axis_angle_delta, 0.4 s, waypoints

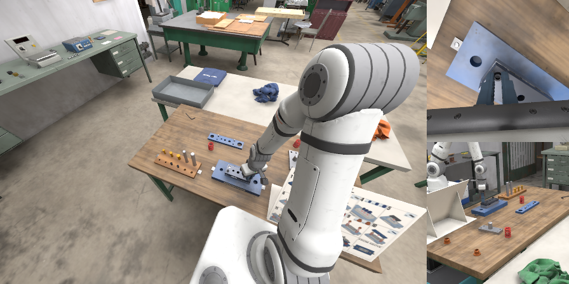R 350 147 83, -1 0 -100, -67 74 1, 10. Base. Camera -8 182 766, 56 26 -78, 42 -91 0

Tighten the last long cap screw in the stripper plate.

position: 0.0 0.0 0.0; rotation: -0.59 -0.21 0.78 0.4; gripper: 2.1
base: 0.0 0.0 0.0
